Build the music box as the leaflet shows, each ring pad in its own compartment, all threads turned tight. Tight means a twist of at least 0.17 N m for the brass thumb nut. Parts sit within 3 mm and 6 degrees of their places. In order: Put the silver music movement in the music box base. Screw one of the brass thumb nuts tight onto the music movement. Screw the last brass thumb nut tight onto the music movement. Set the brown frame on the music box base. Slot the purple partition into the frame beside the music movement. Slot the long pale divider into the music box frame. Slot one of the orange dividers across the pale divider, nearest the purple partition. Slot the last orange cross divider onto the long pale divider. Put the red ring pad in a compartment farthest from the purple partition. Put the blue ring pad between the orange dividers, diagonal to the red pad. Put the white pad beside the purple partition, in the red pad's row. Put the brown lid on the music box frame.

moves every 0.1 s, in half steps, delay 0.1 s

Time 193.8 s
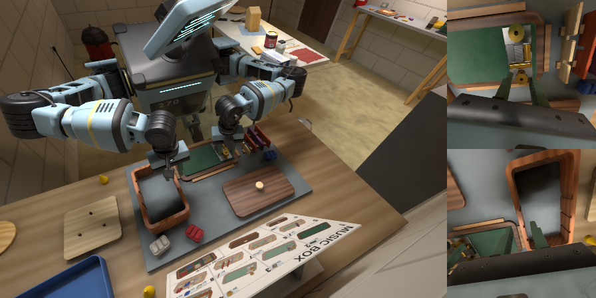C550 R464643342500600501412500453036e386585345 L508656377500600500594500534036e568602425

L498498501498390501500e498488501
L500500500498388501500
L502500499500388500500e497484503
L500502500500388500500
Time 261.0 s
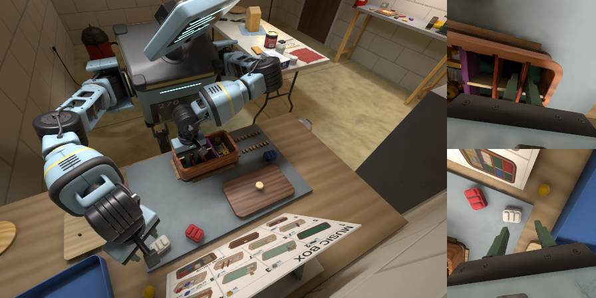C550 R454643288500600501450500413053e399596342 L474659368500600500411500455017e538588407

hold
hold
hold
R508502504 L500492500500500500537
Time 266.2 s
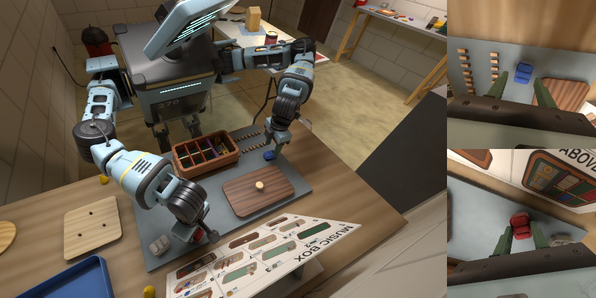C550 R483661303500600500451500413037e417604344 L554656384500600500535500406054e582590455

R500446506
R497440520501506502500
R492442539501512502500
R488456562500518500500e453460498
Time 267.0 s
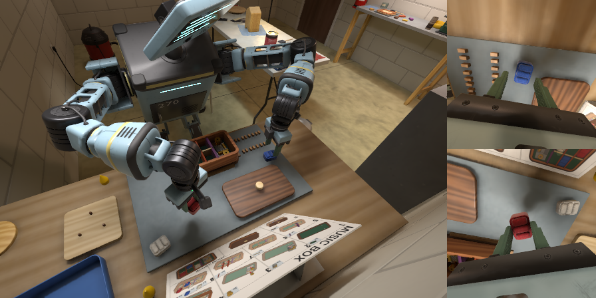C550 R479644321500600499436499423037e405591344 L554656384500600500535500406054e582590455

R480496611502534499500
R479496609502532499500
R480496607501532502500
R483498591501528502500
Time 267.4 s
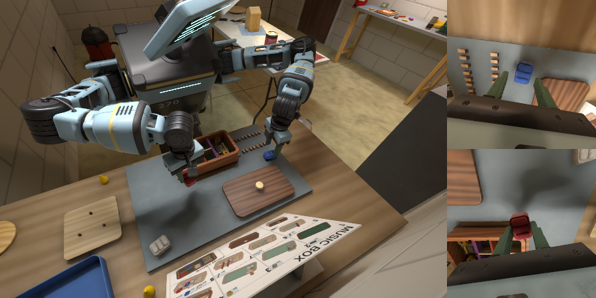C550 R474643347500600499418500443037e396585345 L554656384500600500535500406054e581589455

R486498575503522501500
R491498552502514499500
R494500532500510500500e500484506
R497500516e501490504
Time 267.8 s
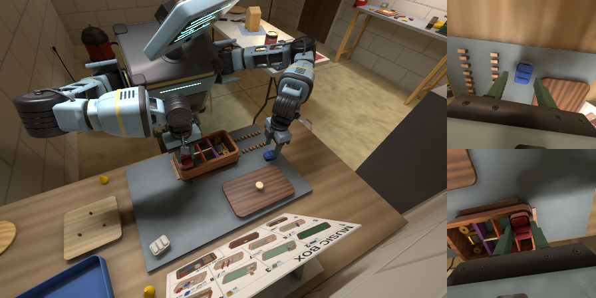C550 R471643361500600500411500454037e395583346 L554656384500600500535500406054e581589455

R499500504e503498501
hold
hold
hold
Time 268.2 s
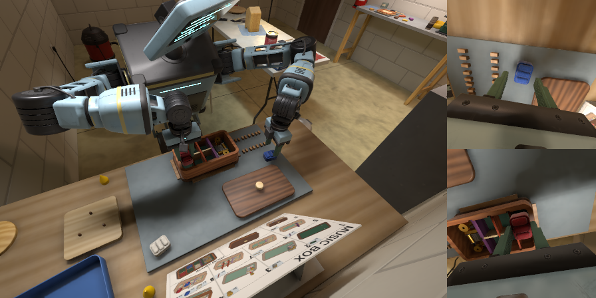C550 R471643363500600500410500457037e395582346 L554656384500600500535500406054e581589455

hold
R500504500
R502510499
R502518499
R500524500
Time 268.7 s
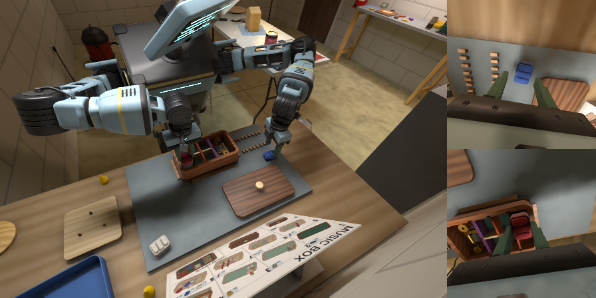C550 R471644363500600500410500456037e396582346 L554656384500600500535500406054e581589455

R500524500
R500520500
R500514500
R500508500
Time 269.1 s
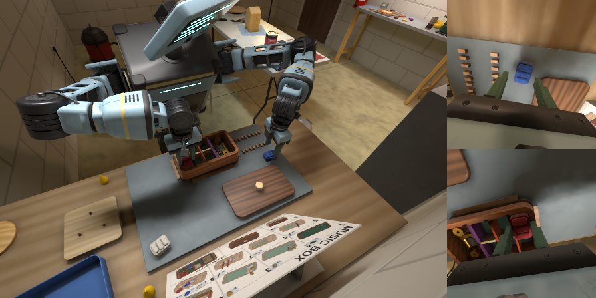C550 R471649362500600500410500456037e396585345 L554656384500600500535500406054e581589455

hold
hold
hold
R500500500500500500510
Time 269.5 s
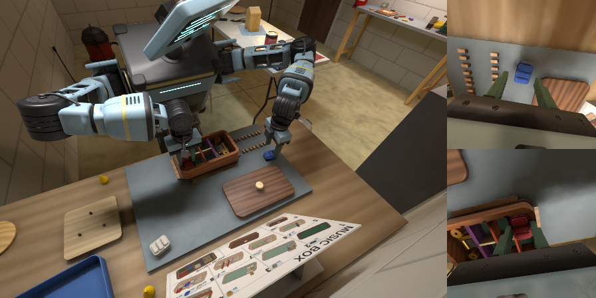C550 R471650362500600500410500456037e396585345 L554656384500600500535500406054e581589455

R500500500500500500508
hold
hold
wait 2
R499494496500502500509 L499506498500500500496
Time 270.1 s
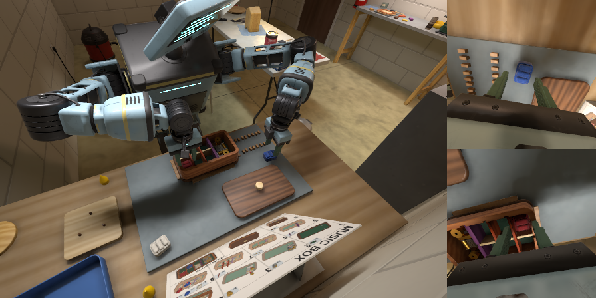C550 R471650362500600500410500456045e396585345 L554656384500600500535500406054e581589455

R499488490500504500500 L501514496500502500500
R495484474500514500500 L502524495500504500500
R491484456500524500500 L501532496
R488486434500534500500 L501528497
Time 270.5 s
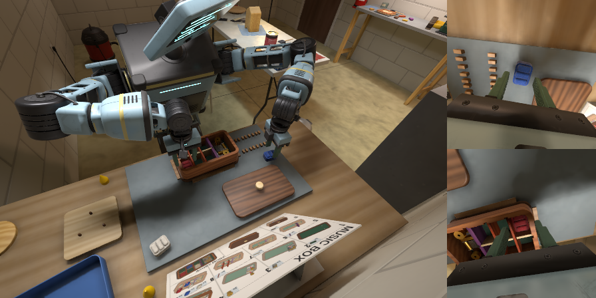C550 R471648360500600500408500461054e395585345 L554658384500600500534500406050e581590454

R484488419500544500500 L500518500
R482492407500550500500e479500501 L500508500
R479494399500554500500e485500501
R480496395498556501500
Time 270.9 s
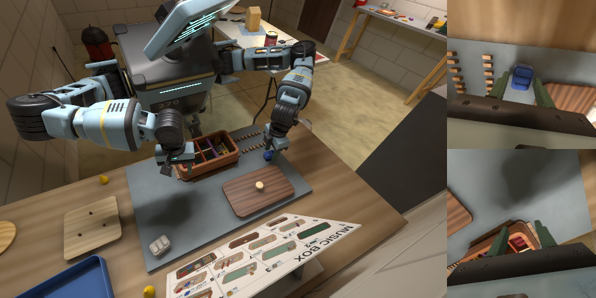C550 R468645343500600500400500491054e390585345 L554663383500600500534500406050e582592453

R481498397498554501500
R481498397498554501500
R479498397498556501500
R479496399498554501500
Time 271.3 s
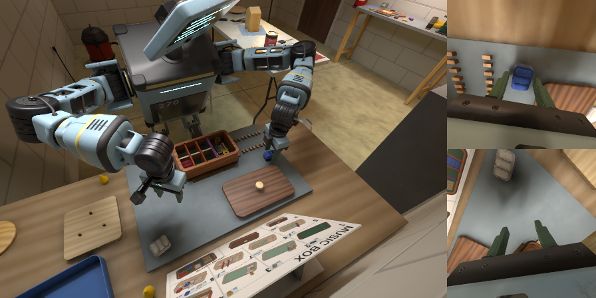C550 R463644318500600500407500537054e390587344 L554663383500600500534500406050e582592453

R480496401500552500500
R485498414500546500500
R488500430499536503500
R492500454498524501500
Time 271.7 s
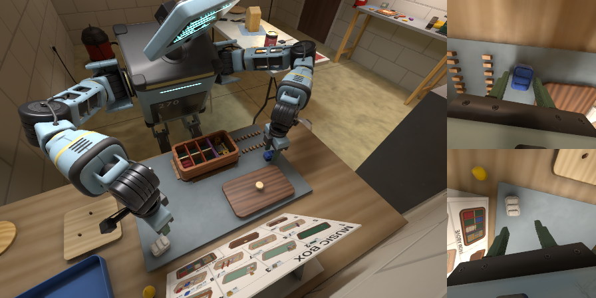C550 R459643300500600501424500565054e395590343 L554663383500600500534500406050e582592453

R494498472498516501500
R497498486
hold
hold
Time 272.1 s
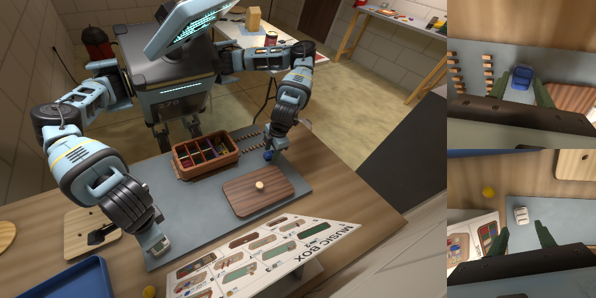C550 R458643292500600500434500575054e400591343 L554663383500600500534500406050e582592453

hold
L500500500500500500482
hold
hold
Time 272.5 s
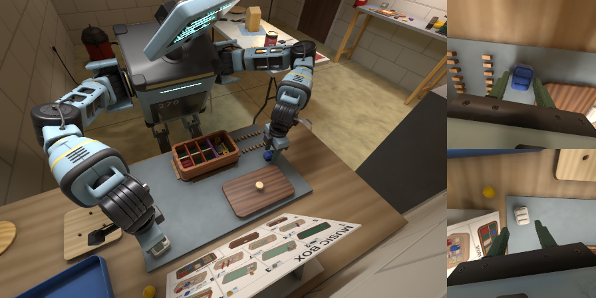C550 R458643293500600500434500575054e400591343 L554663383500600500534500406039e582592453

hold
L500498500
L500490500
L500478500
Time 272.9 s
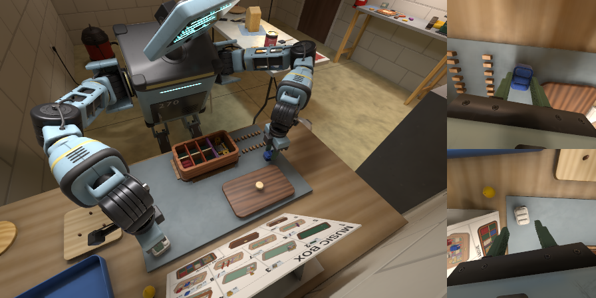C550 R458643293500600500433500575054e400591343 L554662383500600500534500406037e582592453

L500460500
L497444499500502500500e493472505
L487436498500508500500e490466501
L472436499502514499500
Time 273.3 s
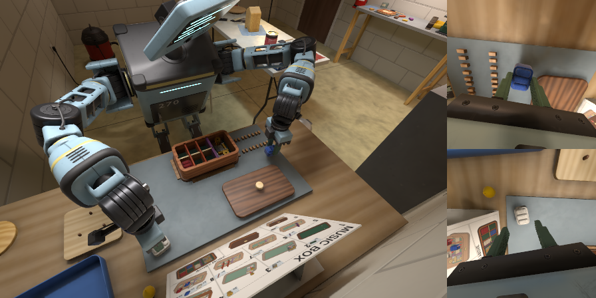C550 R458643293500600500433500575054e400591343 L553651383500600500531500405037e580587454

L449450499502526499500
L430466499500536500500
L411484500501546502500
L397494498501552502500e471484453
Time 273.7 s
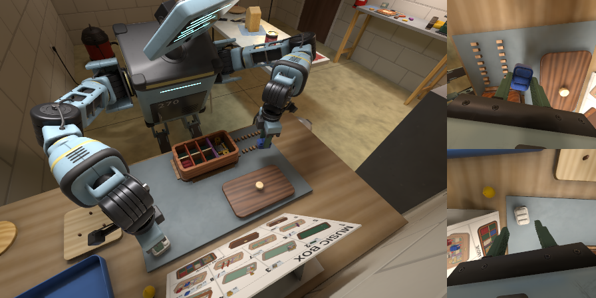C550 R458643293500600500434500575054e400591343 L541643383501600500511500401037e578583451

L394500499501554502500e465482449
L391500498500556500500
L391500498501556502500
L391500498501556502500
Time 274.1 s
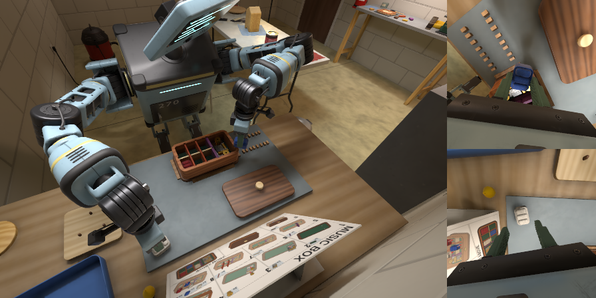C550 R458643293500600500433500575054e400591343 L518643382501600500470500405037e571580440

L394500499501556502500e447492440
L394500499501554502500e441492440
L393500497498554501500e437496442
L396500499498554501500e433500443
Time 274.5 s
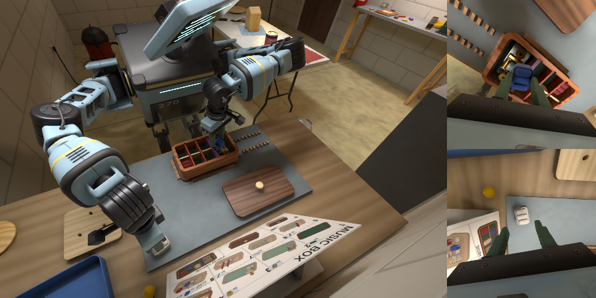C550 R458643293500600500433500575054e400591343 L495643381500600500434500425037e559579426

L411500500501546502500e439502454
L425500499501538502500
L449500499500526500500
L470498500500516500500
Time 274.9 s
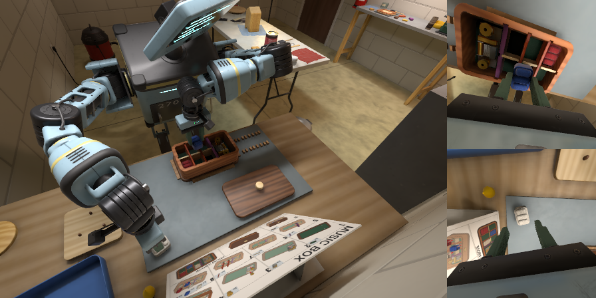C550 R458643293500600500433500575054e400591343 L477643381500600500413500450037e546579415

L487500500
L497500499
hold
L500500500
hold
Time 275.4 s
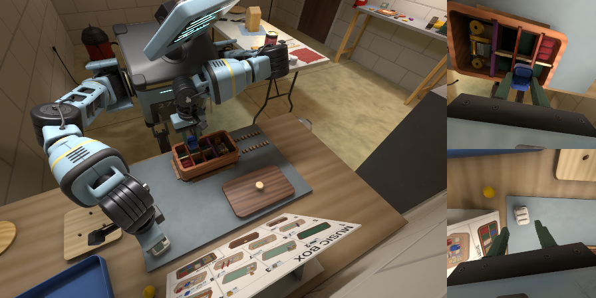C550 R458643293500600500433500575054e400591343 L474643381500600500411500454037e543579413

hold
L500506500
L501512502
L501524502
L501532502
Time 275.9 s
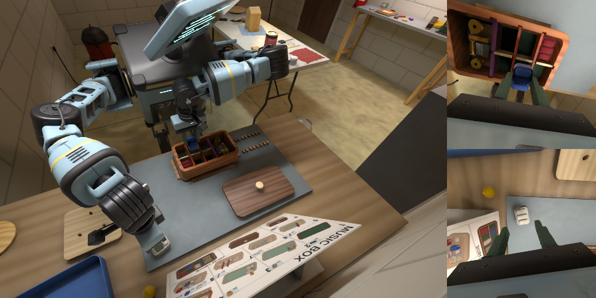C550 R458643293500600500433500575054e400591343 L474645381500600500411500454037e543580413

L501534502
L500528500
L500518500
L500510500
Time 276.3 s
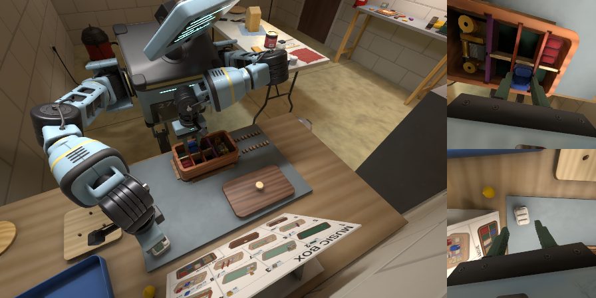C550 R458643293500600500433500575054e400591343 L474651381500600501411500454037e543583411

hold
hold
hold
L500500500500500500510
L500500500500500500508
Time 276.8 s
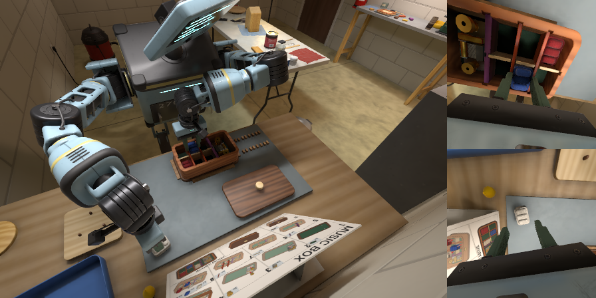C550 R458643293500600500433500575054e400591343 L474652381500600500411500454037e543584411

hold
hold
hold
hold
R500508500 L500490500
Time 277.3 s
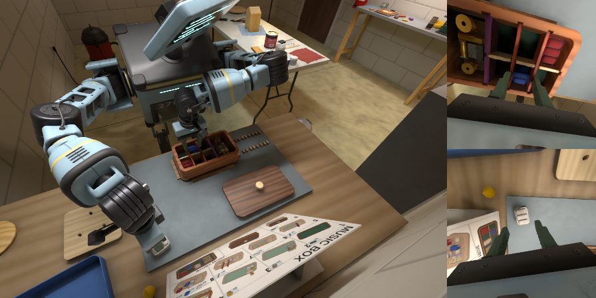C550 R458643293500600500433500575054e400591343 L474652381500600500411500454045e543584411

R503516501 L502480499
R503528501 L511470496
R503536501 L525466491
R503540501 L546466486e530484525
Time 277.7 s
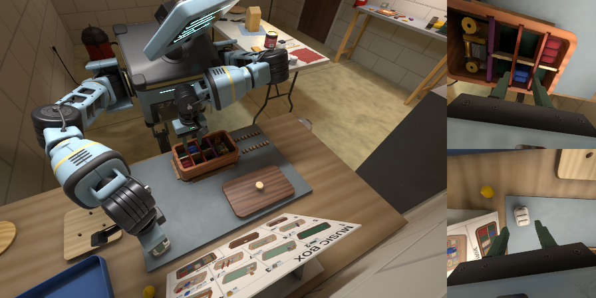C550 R458648293500600500434500575054e399593342 L476647381500600500411500454045e545582413

R503540501 L565472479
R503532501 L584482475
R500520500 L598494470
R500508500 L601500469
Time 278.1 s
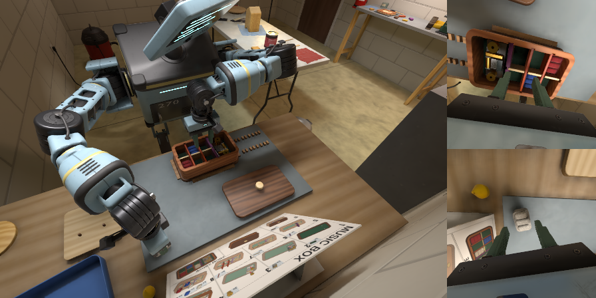C550 R459655293500600500433500575054e399596342 L488642377500600500411500454045e552581419

L603502468
L603502468e542514534
L603500468e535508532
L601498467
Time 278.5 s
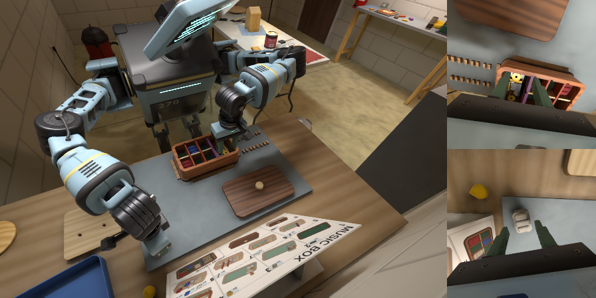C550 R459656293500600500434500575054e399597342 L511642370500600500411500454045e563586426

L601500467
L603502468
L603502468
L601502469
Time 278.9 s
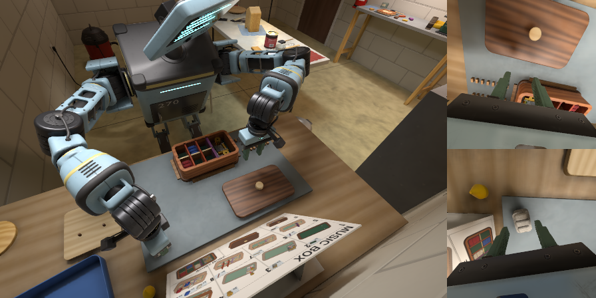C550 R459656293500600500434500575054e399596342 L536642363499600500411499455045e570590432

L596502471e505508502
L582502475
L567502479
L544504487
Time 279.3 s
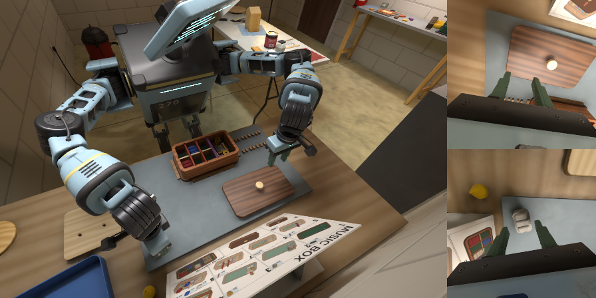C550 R459656293500600500433500575054e399597342 L556643357499600500411499455045e571592432

L525504491
L511502496
hold
hold
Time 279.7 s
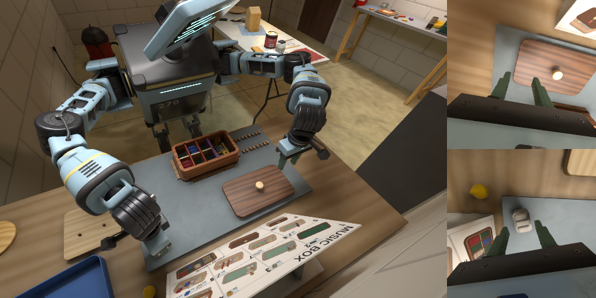C550 R459656293500600500433500575054e399597342 L561643356500600500411500455045e571593432

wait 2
R500506500
R499514503
R497524503500502500500e496502499
R498528501
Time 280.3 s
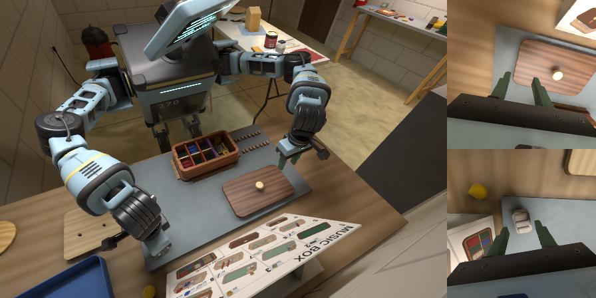C550 R459657293500600500433500575054e399597342 L561643356500600500411500454045e571593432

R500522500
R500516500
R500506500
hold
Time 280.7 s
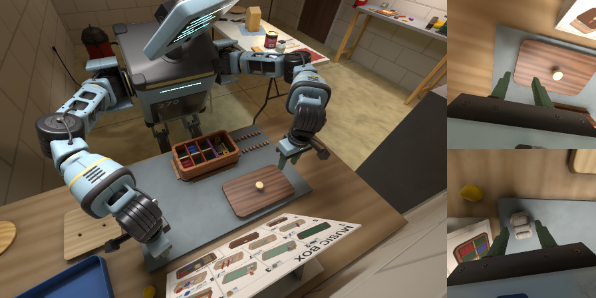C550 R458662293500600500434500575054e399598341 L561643356500600500411500454045e571593432

hold
hold
R500500500500500500478
hold
hold
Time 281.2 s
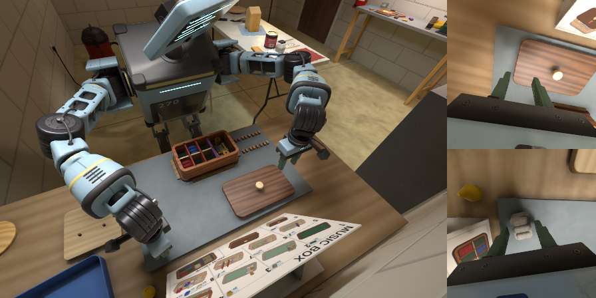C550 R458662293500600500434500575040e398598341 L561643356500600500411500454045e571593432

hold
R500496500
R500486500
R500468500
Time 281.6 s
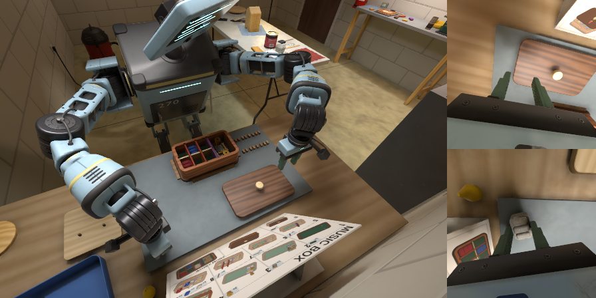C550 R458662293500600500434500575037e398598341 L561643356500600500411500454045e571593432

R501450502500498500500
R507440513500494500500
R514440527500486500500
R521450548500476500500
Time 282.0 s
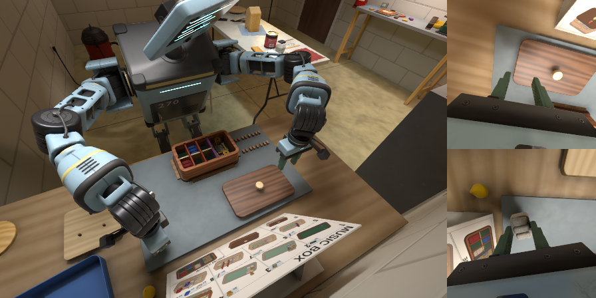C550 R459652294500600500433500574037e398594342 L560643356500600500411500454045e571593432

R530466568500468500500
R536482585502460499500
R542492595502456499500
R543498599502454499500
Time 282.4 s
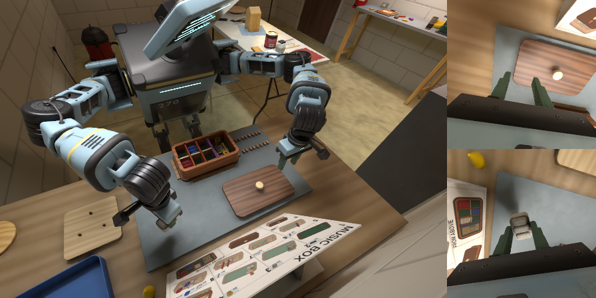C550 R466644311500600500415500553037e396588344 L561643356500600500411500454045e571593432

R544496601502452499500e513484506
R544496601502452499500e520482508
R544498601500452500500
R544498601500452500500
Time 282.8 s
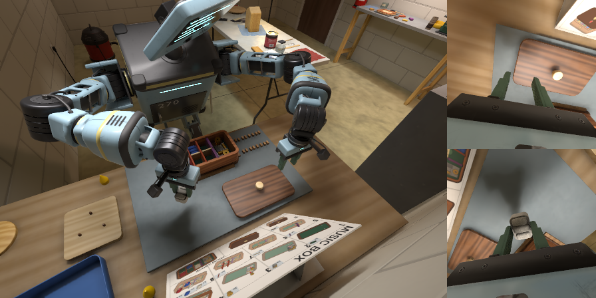C550 R475644333500600500402500519037e400584345 L561643356500600500411500454045e571593432

R543496599502452499500
R543496599502452499500
R543498599502452499500
R541498592502456499500
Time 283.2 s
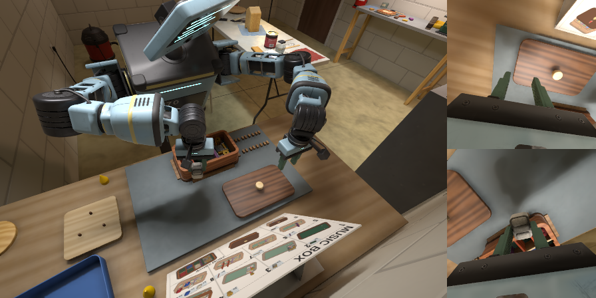C550 R483643352500600500401500488037e406583347 L561643356500600500411500454045e571593432

R536498578502464499500
R526498557500472500500e534490513
R517498536500482500500
R509500520500490500500
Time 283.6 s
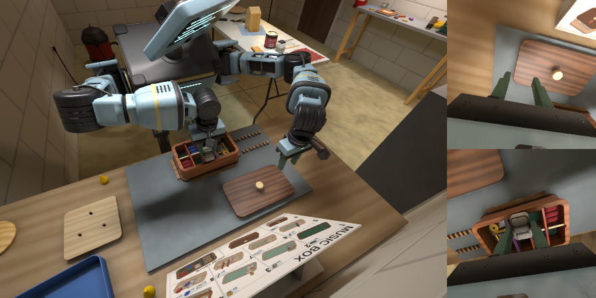C550 R491643371500600500409499459037e417581350 L561643356500600500411500454045e571593432

hold
R501500502
hold
hold
hold
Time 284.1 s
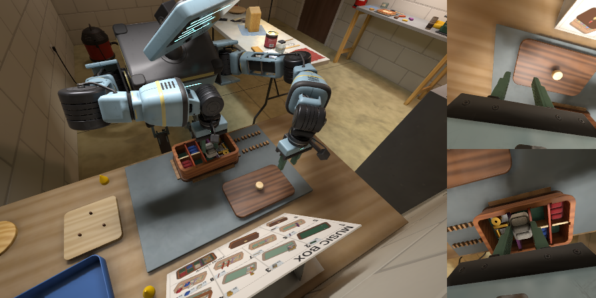C550 R492643372499600500410500456037e418581350 L560643356500600500411500454045e571593432

R498506501
R498512501
R498522501
R499530503
R499532503
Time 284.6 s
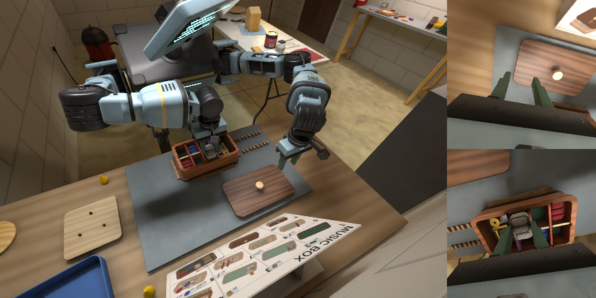C550 R492646373499600500410499456037e418583350 L561643356500600500411500454045e571593432

R500528500
R500518500
R500510500
hold
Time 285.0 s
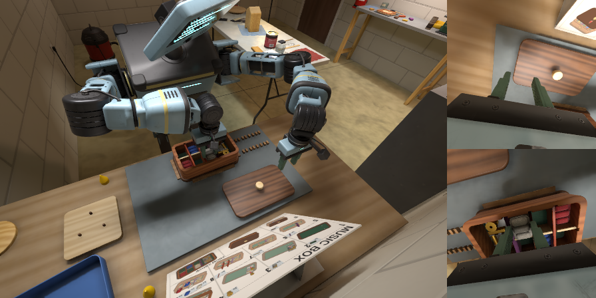C550 R492652373499600500410499456037e419586349 L561643356500600500411500454045e571593432

hold
hold
R500500500500500500510
R500500500500500500508
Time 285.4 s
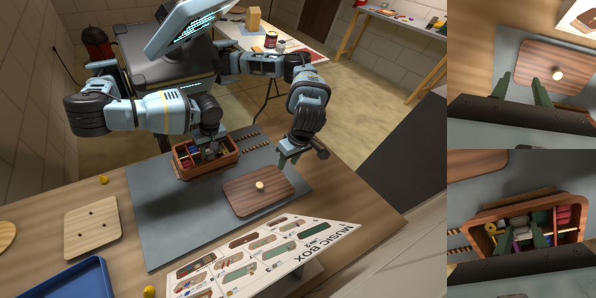C550 R492652373499600500410499456045e419586349 L561643356500600500411500454045e571593432

hold
hold
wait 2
R500490500 L492502494500500500497
R498480501 L480506490
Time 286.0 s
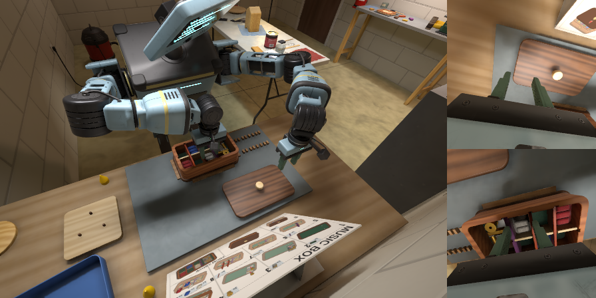C550 R492651373499600500410499456045e419585349 L560643356500600500411500454042e570593431

R490472495 L464510483
R477468489 L450516477
R459468479 L436520469e467500461
R441472472 L429524466
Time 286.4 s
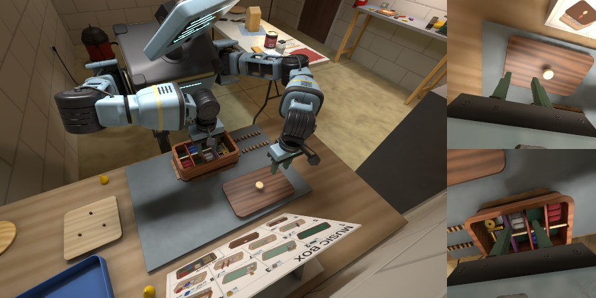C550 R487645370500600500410499456045e413582348 L550647351500600500411500454042e566594425

R422482464 L434524468
R411494457e402500488 L450524477
R406500455e393506491 L468518486
R406500455e395514497 L484512491
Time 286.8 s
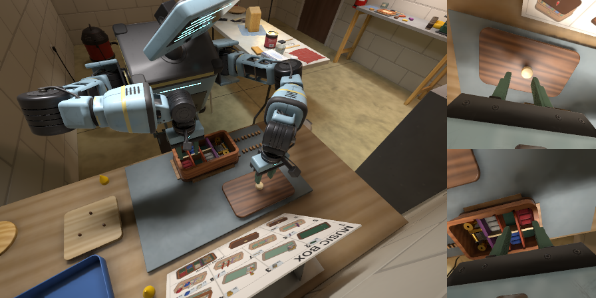C550 R469642361500600500410500456045e393582346 L539651345500600500411500454042e560596419

R404500455500500500500e396516505
R406500455e398518510 L498502501
R408500456e403522515
R411502457e410520521 L500500500
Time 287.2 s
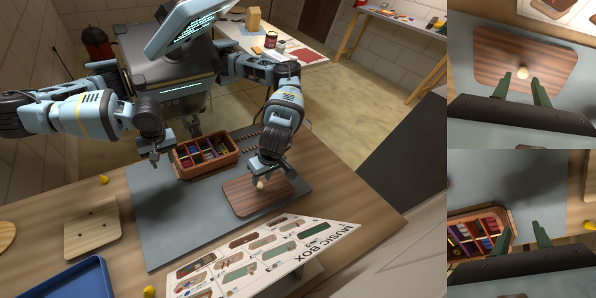C550 R451642352500600500410500456045e375585347 L538652345500600500411500454042e559596418

R424504463
R439502471
R462502482
R477504489
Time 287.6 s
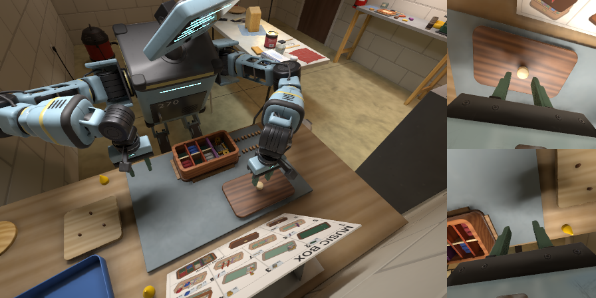C550 R434643344500600500410500456045e357591351 L538652345500600500411500454042e559596418

hold
hold
R500500500
hold
hold
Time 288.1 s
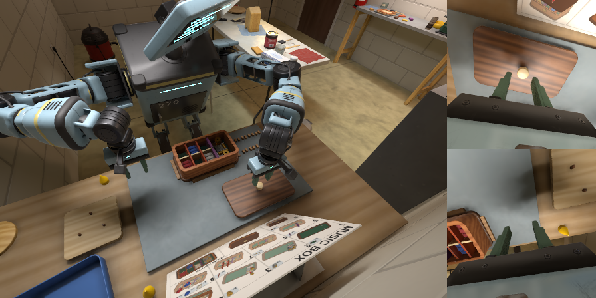C550 R433643344500600500410500457045e356591352 L538652345500600500411500454042e559596418

L499504498
L499510496500502500500
L499518496
L499522496500502500500
